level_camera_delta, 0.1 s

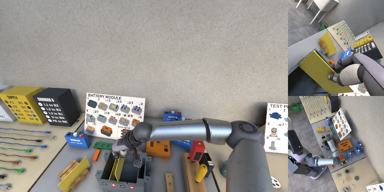R -104 489 284, -2 100 5, -99 -3 16, 0, tips 12 34 105, 20 44 106, 6 45 105, -8 36 48. Base. Head -18 32. Camera 668, 0 53 85, 100 0 0

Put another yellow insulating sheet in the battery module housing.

R500505503496500501500t502516494i498492496m499493496r500500500 B500500500
